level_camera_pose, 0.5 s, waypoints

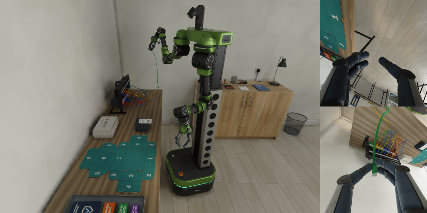R -119 359 2163, -43 87 -25, 50 0 -86, 6, tips 0 -11 145, 12 11 147, -12 14 147. L 145 806 956, -24 88 -41, 93 33 16, 22, tips 0 20 146, 12 -19 147, -12 -19 147. Base. Camera 1706, 0 46 89, 100 1 0
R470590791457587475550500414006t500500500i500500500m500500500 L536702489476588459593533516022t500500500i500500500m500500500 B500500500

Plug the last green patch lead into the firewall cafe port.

R470590791457587475550500414000t500515493i500489495m500486495
